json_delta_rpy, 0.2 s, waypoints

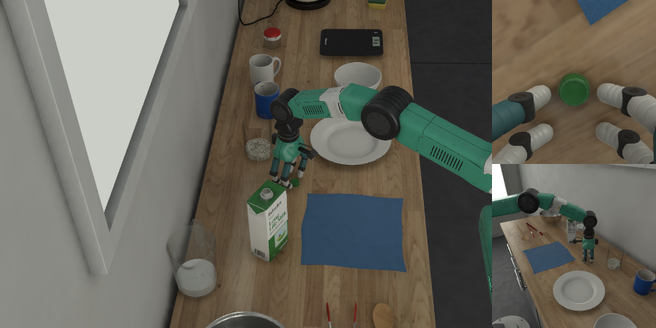R 635 -340 18, 0 1 -100, 50 86 1, 36, tips 18 -26 146, 18 27 146, -18 26 146, -18 -27 146. Camera 500 1141 1404, 13 -74 -67, -99 -11 -6

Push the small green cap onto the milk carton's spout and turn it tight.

{"arm": {"position": {"x": 0.2, "y": -0.1, "z": -3.3}, "grip": 0.25, "thumb": {"thumb_x": 0.0, "thumb_y": 4.0, "thumb_z": -1.0}, "index": {"index_x": 0.0, "index_y": -5.0, "index_z": -1.0}, "middle": {"middle_x": 0.0, "middle_y": -5.0, "middle_z": -1.0}, "ring": {"ring_x": 0.0, "ring_y": 5.0, "ring_z": -1.0}}}
